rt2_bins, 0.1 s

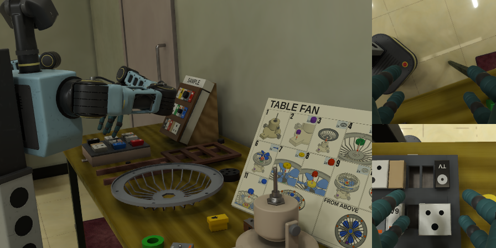R 391 63 89, -40 23 -89, 50 87 0, 67, tips 19 -42 131, 19 41 131, -19 40 131, -19 -40 131. L 293 313 149, -17 20 -97, 77 64 0, 77, tips 19 47 131, 19 -46 131, -19 -47 131, -19 47 131. Base. Camera -727 -1148 481, 78 58 -23, 59 -81 -6

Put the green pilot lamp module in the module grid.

0 127 125 131 128 128 128 96 128 126 128 128 130 128 128 130 128 128 125 128 132 129 129 128 129 129 79 128 128 128 128 128 128 128 128 128 128 128 128 128 128 128
